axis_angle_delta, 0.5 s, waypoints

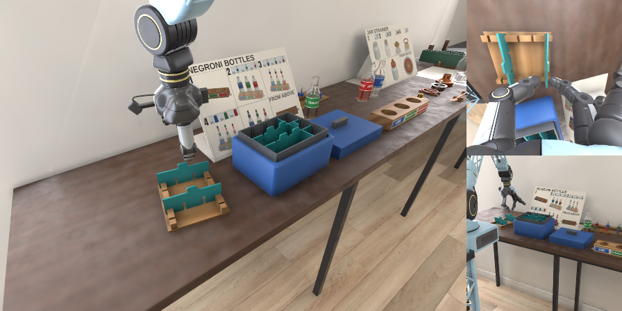R 777 256 123, 11 -4 -99, 96 -27 11, 14, tips 0 -19 176, 30 125 157, 0 18 178, -30 119 162. Camera 281 448 452, 69 -46 -56, -57 -82 -3

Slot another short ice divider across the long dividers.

position: 1.3 0.8 -1.6; rotation: 0.17 -0.18 0.97 3.0; gripper: 1.4; thumb: 0.0 0.0 0.0; index: 0.0 0.0 0.0; middle: 0.0 0.0 0.0; ring: 0.0 0.5 -0.5
